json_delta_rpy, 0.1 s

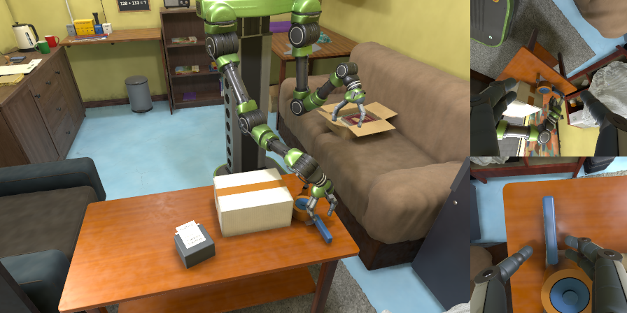R 735 -71 78, 26 -4 -96, -16 -99 0, 50, tips 0 -34 145, 12 33 147, -12 33 147. L 462 239 298, 26 -40 -88, 88 47 4, 100, tips 0 59 146, 12 -58 147, -12 -58 146. Base. Camera 1362 -711 956, -75 32 -58, 40 92 -2

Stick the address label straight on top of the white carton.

{"right": {"position": {"x": 0.6, "y": -0.3, "z": 8.6}}, "left": {"position": {"x": 0.3, "y": -0.1, "z": 9.2}}}
